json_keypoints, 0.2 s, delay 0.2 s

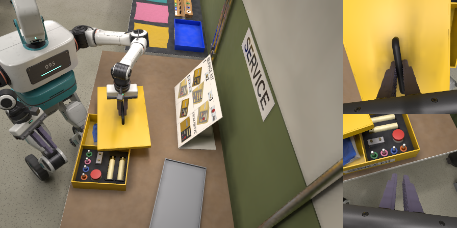R 423 -211 140, 47 15 -87, 30 -95 0, 14. L 469 131 127, 0 0 -100, -64 -77 0, 13. Base. Camera 1079 -418 1131, -34 54 -77, 75 65 13
{"right": {"points": [365.8, -229.0, 243.8, 417.8, -195.1, 139.7, 427.8, -227.3, 139.7]}, "left": {"points": [469.7, 130.4, 247.0, 458.9, 117.9, 127.0, 480.0, 143.6, 127.0]}, "base": [0.0, 0.0, 0.000]}

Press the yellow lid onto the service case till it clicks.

{"right": {"points": [365.7, -229.1, 243.7, 417.6, -195.0, 139.6, 427.6, -227.2, 139.5]}, "left": {"points": [510.8, 83.4, 247.1, 504.1, 76.3, 127.0, 518.3, 91.1, 127.1]}}
